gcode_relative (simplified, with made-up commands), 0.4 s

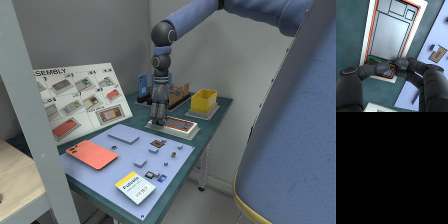R 578 -62 29, -1 3 -100, -47 88 3, 12, tips 0 -18 158, 15 16 160, -15 17 161. Camera 96 413 366, 63 -67 -39, -73 -68 1

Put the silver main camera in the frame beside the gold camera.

G91 G1 X1.7 Y4.5 Z12.7 A-0.3 B-0.3 C2.0 S20.0
M100 (thumb) 0.0 -3.8 0.9
M100 (index) 0.0 4.5 0.0
M100 (middle) 0.0 3.7 -0.6
